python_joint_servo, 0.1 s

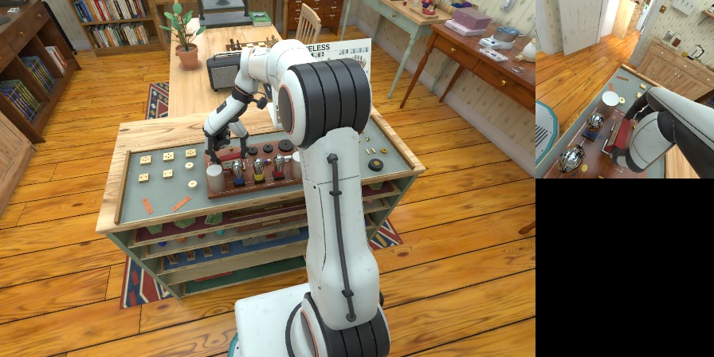R joints -2 30 84 7 90 -123, 600 130 88, -16 -9 -98, 0 100 -9, 41, tips 22 24 177, 22 108 178, 9 64 89, -15 61 80, -31 60 72. Torso joints 461. Base. Camera 16 139 673, 62 -14 -77, -23 -97 0
arm.servo_j([-0.031, 0.526, 1.472, 0.118, 1.577, -2.146])
arm.gripper.move(0.041)
arm.move_thumb(0.022, 0.024, 0.177)
arm.move_index(0.022, 0.108, 0.178)
arm.move_middle(0.009, 0.064, 0.089)
arm.move_ring(-0.015, 0.061, 0.080)
arm.move_little(-0.031, 0.060, 0.072)
torso.move(0.461)
base.move(0.000, 0.000, 0.000)

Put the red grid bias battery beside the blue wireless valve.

arm.servo_j([-0.015, 0.473, 1.565, 0.200, 1.481, -2.197])
arm.gripper.move(0.026)
arm.move_thumb(0.023, 0.061, 0.168)
arm.move_index(0.026, 0.073, 0.169)
arm.move_little(-0.031, 0.059, 0.072)
